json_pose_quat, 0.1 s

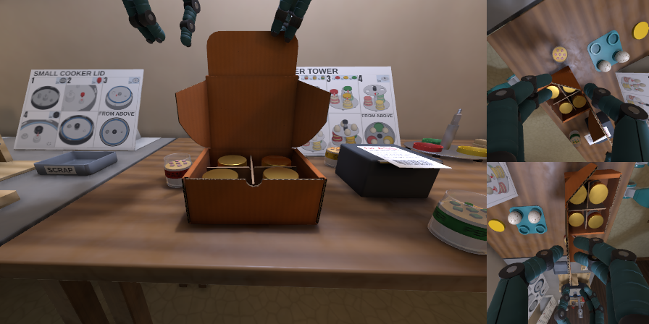R 548 -52 275, -2 34 -94, -100 -2 2, 12, tips 0 -14 143, 12 15 145, -12 15 145. L 530 128 270, 11 0 -99, 85 -51 10, 42, tips 0 30 145, 12 -29 146, -12 -29 147. Base. Head 2 21. Camera 201 3 177, 93 3 -36, 3 -100 0
{"right": {"position": [0.548, -0.052, 0.275], "rotation": [0.117, -0.701, 0.692, 0.131], "gripper": 0.012, "thumb": [0.000, -0.014, 0.143], "index": [0.012, 0.015, 0.145], "middle": [-0.012, 0.015, 0.145]}, "left": {"position": [0.530, 0.128, 0.270], "rotation": [0.030, 0.869, 0.492, 0.049], "gripper": 0.042, "thumb": [0.000, 0.030, 0.145], "index": [0.012, -0.029, 0.146], "middle": [-0.012, -0.029, 0.147]}, "base": [0.000, 0.000, 0.000], "head": [0.027, 0.366]}

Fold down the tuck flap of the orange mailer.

{"right": {"position": [0.547, -0.052, 0.266], "rotation": [0.117, -0.701, 0.692, 0.130], "gripper": 0.020, "thumb": [0.000, -0.020, 0.146], "index": [0.012, 0.019, 0.147], "middle": [-0.012, 0.019, 0.147]}, "left": {"position": [0.530, 0.128, 0.271], "gripper": 0.043, "index": [0.012, -0.028, 0.146]}}
